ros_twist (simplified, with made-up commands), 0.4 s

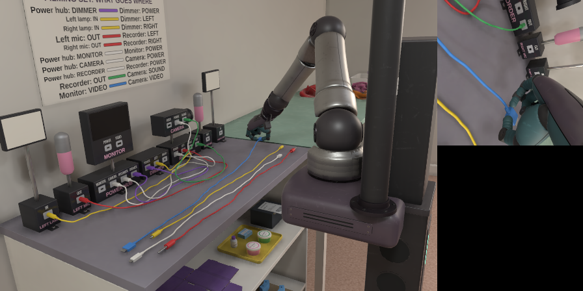R 505 -458 57, 3 -50 -87, 99 15 -5, 8, tips 18 30 107, 18 62 108, 7 44 65, -10 41 57, -21 40 52. Base. Camera -188 905 519, 53 -80 -30, -84 -54 -5

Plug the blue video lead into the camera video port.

twist: {linear: {x: 0.068, y: 0.098, z: 0.145}, angular: {x: -0.01, y: 0.00, z: 0.70}}
gripper: {position: 0.000}
thumb: {thumb_x: 0.001, thumb_y: 0.011, thumb_z: -0.005}
index: {index_x: 0.002, index_y: -0.010, index_z: -0.007}
middle: {middle_x: 0.000, middle_y: 0.003, middle_z: -0.001}
ring: {ring_x: -0.003, ring_y: 0.005, ring_z: -0.003}
little: {little_x: -0.001, little_y: 0.003, little_z: -0.002}
cmd_vel: {linear: {x: 0.000, y: 0.000}, angular: {z: 0.000}}
